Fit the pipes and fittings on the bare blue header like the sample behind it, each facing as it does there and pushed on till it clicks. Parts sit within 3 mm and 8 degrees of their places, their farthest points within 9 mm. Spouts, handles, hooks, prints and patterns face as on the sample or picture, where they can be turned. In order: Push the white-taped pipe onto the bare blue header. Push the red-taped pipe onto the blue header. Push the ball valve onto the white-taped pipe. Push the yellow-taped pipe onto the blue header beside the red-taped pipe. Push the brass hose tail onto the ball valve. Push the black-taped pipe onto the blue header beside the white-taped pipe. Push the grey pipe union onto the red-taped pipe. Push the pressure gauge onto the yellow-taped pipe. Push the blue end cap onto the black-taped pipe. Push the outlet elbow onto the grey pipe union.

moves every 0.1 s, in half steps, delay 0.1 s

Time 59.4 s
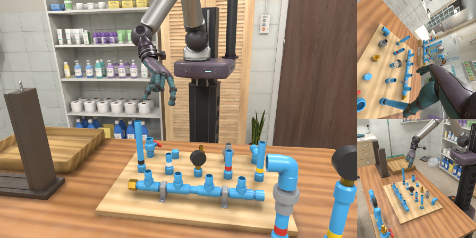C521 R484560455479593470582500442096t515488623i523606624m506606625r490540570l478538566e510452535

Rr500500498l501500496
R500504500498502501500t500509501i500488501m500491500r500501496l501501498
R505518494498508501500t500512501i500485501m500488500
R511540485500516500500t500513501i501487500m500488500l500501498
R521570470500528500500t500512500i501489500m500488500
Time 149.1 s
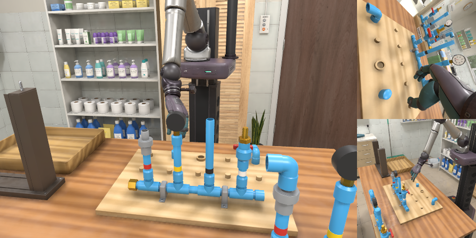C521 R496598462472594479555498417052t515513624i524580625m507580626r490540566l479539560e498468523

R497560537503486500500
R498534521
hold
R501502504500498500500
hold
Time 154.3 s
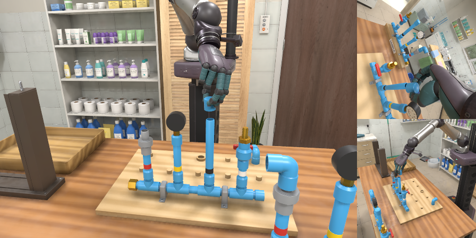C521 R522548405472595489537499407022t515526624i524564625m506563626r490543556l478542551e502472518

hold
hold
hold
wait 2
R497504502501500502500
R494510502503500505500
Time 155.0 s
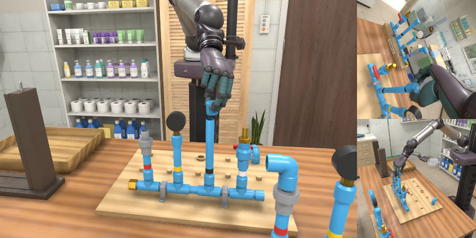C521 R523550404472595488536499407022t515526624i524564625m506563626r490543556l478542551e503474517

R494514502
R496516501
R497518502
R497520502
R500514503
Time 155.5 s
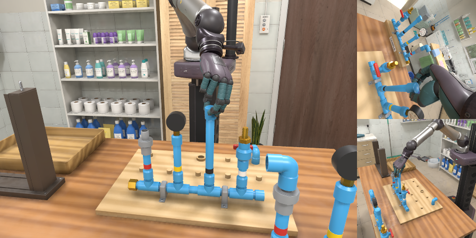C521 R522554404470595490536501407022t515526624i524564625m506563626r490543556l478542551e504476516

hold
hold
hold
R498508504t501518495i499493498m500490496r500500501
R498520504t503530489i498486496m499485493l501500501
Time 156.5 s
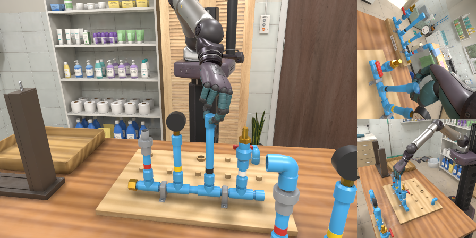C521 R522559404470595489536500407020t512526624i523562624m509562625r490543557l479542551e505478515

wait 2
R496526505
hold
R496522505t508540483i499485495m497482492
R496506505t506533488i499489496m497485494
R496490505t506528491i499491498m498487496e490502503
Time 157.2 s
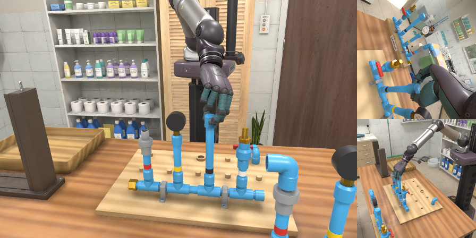C521 R522559404470595489536500407020t511526624i524561624m506562624r490543556l478542551e505478514

R495488503t506524493i499493498m500489496
Rt505521494i499493498m500490496
R498490504t504520495i499493498
Rt503518495i498494498m500491496
Rt502517495
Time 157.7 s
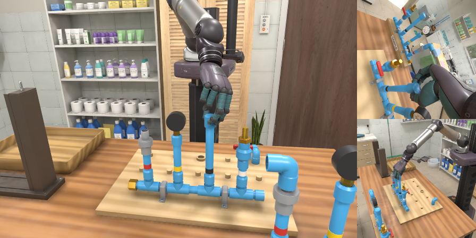C521 R522559404471595490537501407022t513526624i524563625m506562625r490543556l478542551e503478515

R498496504t502517496m500492497
Rt502516496
Ri499494498
Rm500491496
Rt501514497i499495499m500492497
Rt500506499i500498500m500497499
R500494503t500499500i500501500m500501500
Rt500497500i500503500m500503500
Rt500495500i499505500m500504500
Rt501487499i500515500m500516499r500498503l500499503
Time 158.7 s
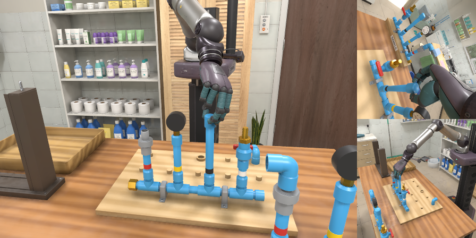C521 R522558404470595489536501407028t513523625i524567625m506565626r490543556l478542551e503478515

R500500503i500515500m500516499r500499503
Rt502493500i500510500r500498507l501498506
Rr500499504l500499503
hold
Rr500500502l500500502
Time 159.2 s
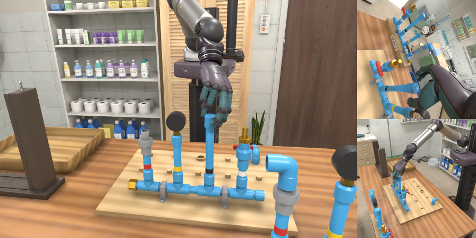C521 R522558404470595490536501407054t515512625i523581625m506581625r490541562l478539556e503478515

R500486503
R501470504
R509450513498508501500r500500502l500500502
R522442524498518501500
R541462540497530502500l501500501
R552494549495540503500r500499501
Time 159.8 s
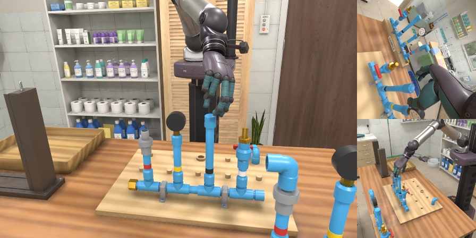C521 R525550407469595491528501404054t515512625i523581625m506581625r490541565l478539559e509471518

R557528555494546502500
R557544555494548502500
R555554556494548502500e601496504
R558560557494548502500e598510499
R558564557495548503500e595522496
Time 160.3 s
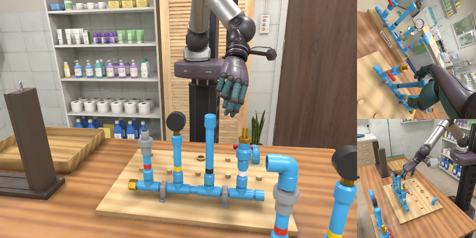C521 R537559418466594499495497400054t515512625i523581625m506581625r490540566l479539559e530466521

R558566557493548505500e591530494
R558566557493548505500
R558568557492548503500
R558566557494548502500
R558566557494548502500
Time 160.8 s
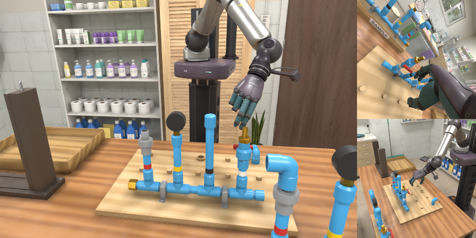C521 R550574430465593507460492409054t515512625i523581625m506581625r490540566l479539559e549473519

R558566557495548503500
R559568559495548503500
R558570557495548503500
R558572557494548502500
R555574556496546501500
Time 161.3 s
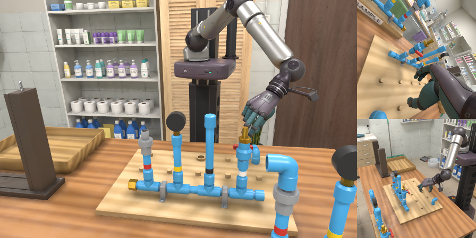C521 R562589442467593515431487429054t515512625i523581625m506581625r490540566l479539559e563488517

R554574555496544501500
R544564545497536502500
R532554534497526502500
R517534520498514501500
hold
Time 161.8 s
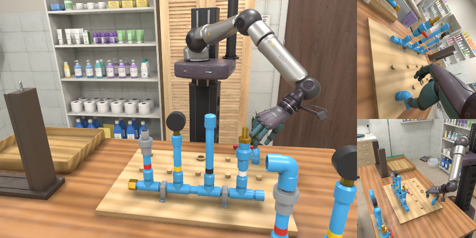C521 R572602451470593520416484448054t515512625i523581625m506581625r490540566l479539559e570503516

hold
hold
R496516508500502500500t500504500i500496500m500497500
R490536514t500505500i500495500m500495500
R487554519t500505500
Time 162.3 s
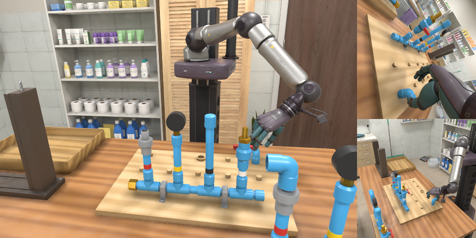C521 R571605452470593521415484449048t515515625i523578625m506579625r490540566l479539559e571505516

R487558519t500504500i500495500m500495500
R490552517t500504500i500495500m500495500e497534492
R493544515t500504500m500495500
R495532511t500505500i500496500m500495500
R496522508t500505500i500496500m500495500
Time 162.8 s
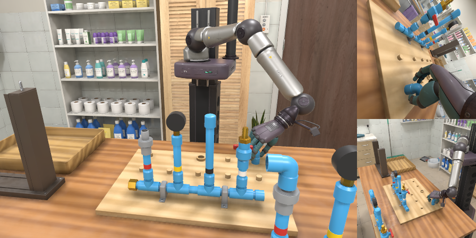C521 R569616455470593521415484449035t515521625i523571625m506571625r490540566l479539559e570511515

R496512505t500505500i500496500m500495500
Rt500505500i500496500m500495500
Rt500501499i500496500m500495500
Ri500496500m500495500
Ri500495500m501500500
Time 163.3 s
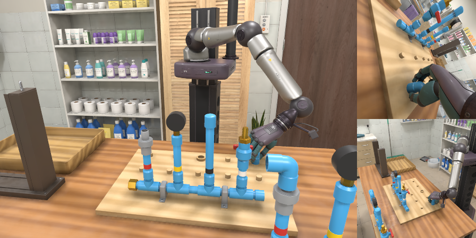C521 R569618455470593521415484449025t515524624i523565625m506564625r490540566l479539559e570512515

Rt500504500i500499500m500499500
Rt501509499i500498499m500497499r500501499l500500499
Rt501514497i499496498m499494497r500500497l500500497
Ri499495498
Rt501514497i499494499m500494498r500500497l501500497
Rt501513497r500500497
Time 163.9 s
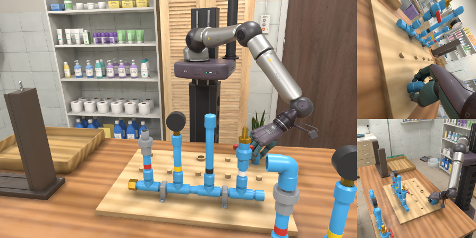C521 R569618455470593521415484449022t515527624i523565625m506564625r491540562l479539556e570513515

Ri499493498l500501498
Rm500493497r499500497l500500498
hold
Rt502512497r500501497l500501498
R500494503
R500478503
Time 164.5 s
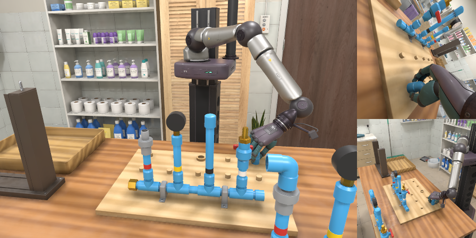C521 R569618455470593521415484450022t515527624i524565625m507563625r490540558l479541553e570512515

R497456502m499494498r499501499l500501499
R487422507500498500500
R474394511500492500500
R450382519499484498500r500502499l500500499
R427386525499476498500
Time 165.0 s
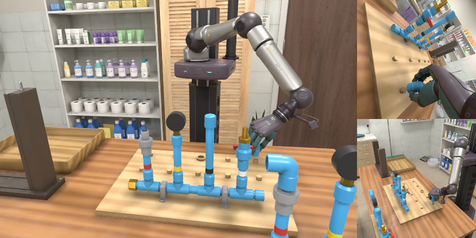C521 R567604456470593520416484447022t516527624i523565625m506563625r490541557l478542552e568495518

R406400533502468499500e446356538
R392410535502464499500
R384420531502460499500
R379426523500458500500
R379432506500454500500
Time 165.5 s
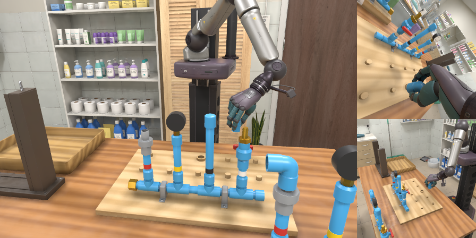C521 R546584462467594512432486428022t516527624i523565625m506563625r490543556l478542551e556466528

R379434488502454499500t500513497
R382438469500452497500
R385440452500452497500
R390444439499452498500e428470512
R393448426499452498500
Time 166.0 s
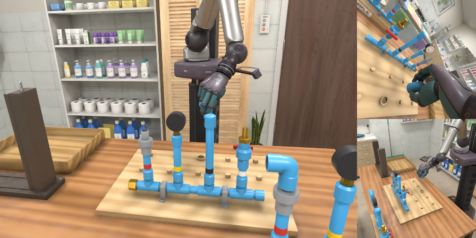C521 R521571456466594501461487409022t515526624i523565625m506563625r490543556l478542551e541454535

R397450418499452498500
R401454413499454498500
R413458420499458498500
R425466426499464498500e400512481
R434472432499468498500e357516489
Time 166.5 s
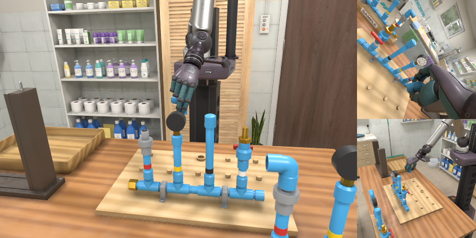C521 R500562438469594491493488401022t515526624i523564625m506563625r490543556l478542551e526454532

R435474433500470497500e318530497
R431474434500468497500e306550504
R431476431500466497500
R425486426499462498500
R421498424499462498500
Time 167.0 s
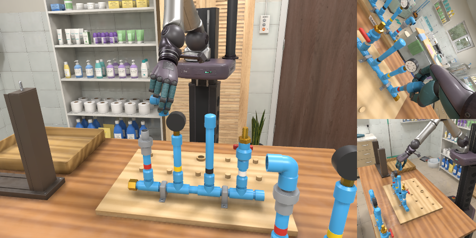C521 R487557422473595484516489402022t515526624i523564625m506563625r490543556l478542551e486465532

R432514443498470497500
R456526465498482497500
R482522486497490500500
R497512495498496501500
hold
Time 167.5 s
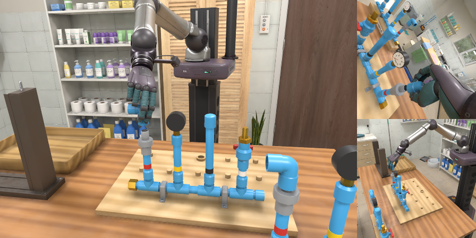C521 R476561412477595479532487406022t515526624i523564625m506563625r490543556l478542551e469484531

hold
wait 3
R502498503
Rt500513497m501495499
R502498503
R502498503
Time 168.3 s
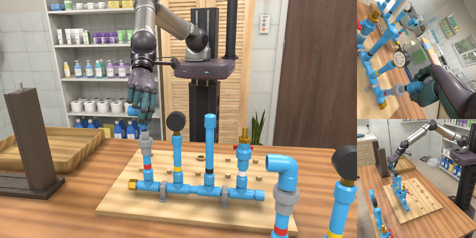C521 R477561412477595479532487406022t515527624i523564625m506563625r490543556l478542551e470484531

hold
hold
hold
R503508500
R504518499501500502500
R504526499
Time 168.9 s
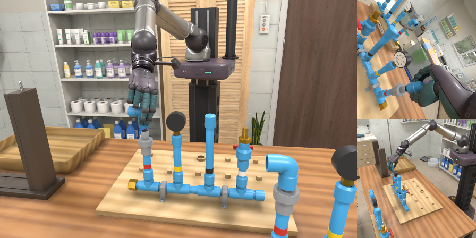C521 R477562412477595479532488406022t514527624i523564625m507564626r490543556l478542551e470484530

R503528500
R501520502t502513497m499494497
hold
hold
hold
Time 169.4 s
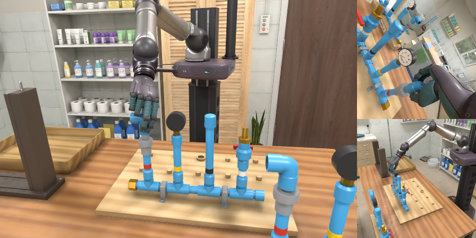C521 R477566412476595480532488406022t515526624i523564625m506563625r490543556l478542551e471485529

R500508503t502516496i499492498m500494498
R500520503t503527491i498487496m500489496r500500501l501500501
R500530503t504533487i498483494m500486494
R501534502
R501536502t504533487i497482494m499485494r500500499
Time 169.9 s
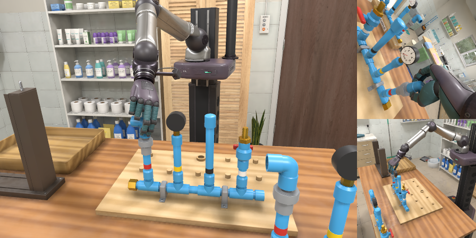C521 R477570411476595479532488406020t515528624i524564625m507562625r490543557l479542552e471487528

R502544503i497482494l500500499
R502544503i497483495m499485493
R502538503503498500500
hold
hold
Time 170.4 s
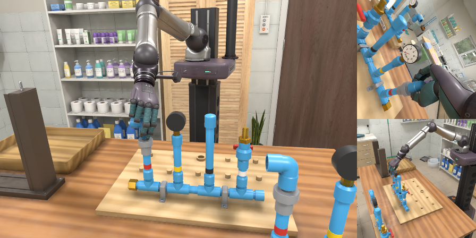C521 R477571411476594478533487406018t512528624i523564625m506560624r490543555l478542551e471488527

hold
R503512505t505528490i498486496m500490496
R503492505t505524492i499489496m500492496
R503488505t505521494i499490497m500493497
Rt504518494i499491497m500493497
R505490504t503517496m500494498
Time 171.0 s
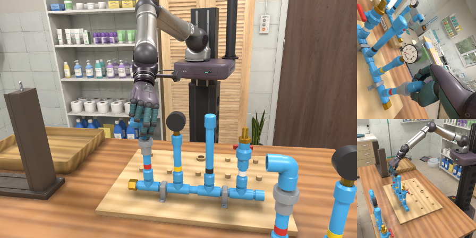C521 R477570411476595480533488406020t513528624i524564625m506561624r490543556l478542551e471487528

Rt503516496i498492498
Rt503515496
Rt502511497i499494498m500495498
R504494502t501504499i500498499m500498499
Rt500499500i500501500m500501500
R505492504t500497500i500503500m500503500
R508486504t500495500i500505500m500505500
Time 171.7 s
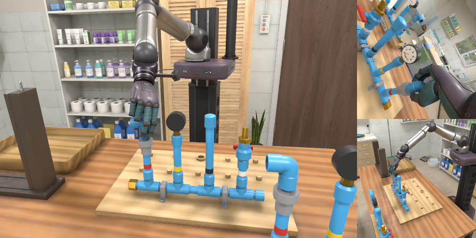C521 R477570412476595479533488406024t513525624i524566626m506563625r490543556l478542551e471486528

R509476506t501484500i500516500m500519500r500498504l500499504
R512462506t502483500i500518500m500526499r500499504l500499503
R517436510t502488500m500517500r500498507l501498505e504468517
R523414518m500505500l500500503e506452525
R526404543r500500504l500501503e508428546
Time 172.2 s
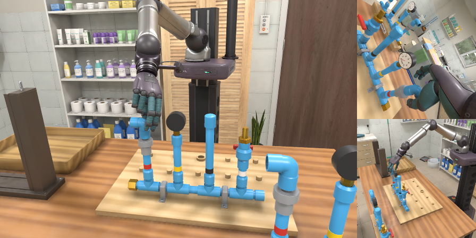C521 R480560413476595479533488406063t515508625i524585625m506587625r490540563l478540556e472480531

R526408575r500500502l500500502e509412565
R525422600r500500502l500500502e511404583
R521434613e512406592
R518446618r500500501l500500501e516414594
R517458613l501499501e519426592
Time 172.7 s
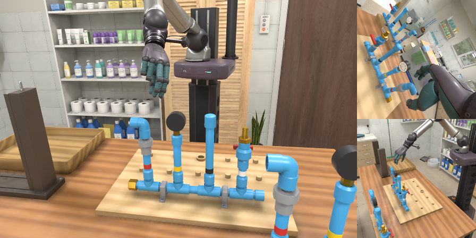C521 R485544432476595479533488407062t515508625i524586625m506586625r490541565l478540558e475460548

R513478594e517446572
R511494566e513468545
R506504535e505486521
Re500496507
hold
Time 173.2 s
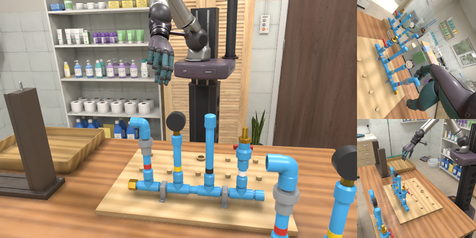C521 R487541445476595479533488406062t515508625i524586625m506586625r490541566l479539559e478453558

R500498503
hold
hold
hold
hold
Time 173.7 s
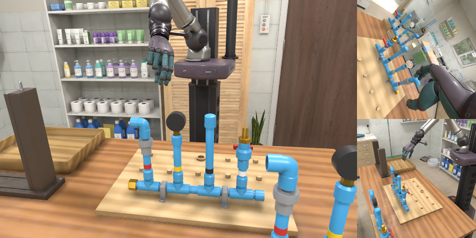C521 R487542445476595479533488406062t515508625i524586625m506586625r490541566l479539559e478452558

R498498501
hold
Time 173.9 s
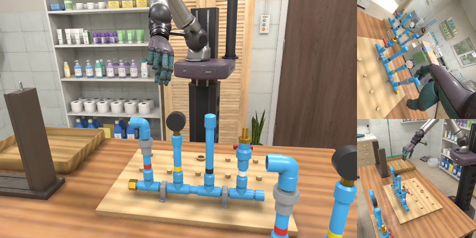C521 R487542445476595479533488406062t515508625i524586625m506586625r490541566l479539559e478452558

hold
hold
hold
hold
hold
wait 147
done
